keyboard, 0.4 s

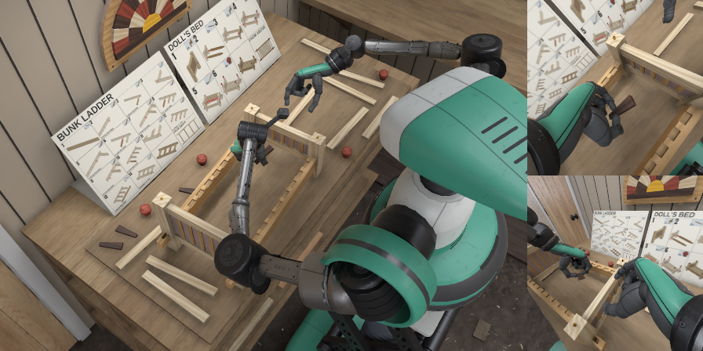R 99 1093 1019, -26 70 -66, -95 -6 31, 36, tips 15 13 125, 15 83 126, 6 44 75, -10 40 67, -21 39 60. L -16 1170 875, 31 95 -11, 54 -27 -80, 3, tips 18 -34 106, 19 -58 108, 6 -44 65, -10 -42 58, -21 -41 52. Base. Camera 1320, 0 82 58, 100 0 0

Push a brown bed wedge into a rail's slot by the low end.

R> a8 r59 s2 i1 q8 j2 x19 thumb 0 9 -1 index 1 -11 -1 L> d30 r81 w19 i3 e2 l25 x2 index -1 0 -1
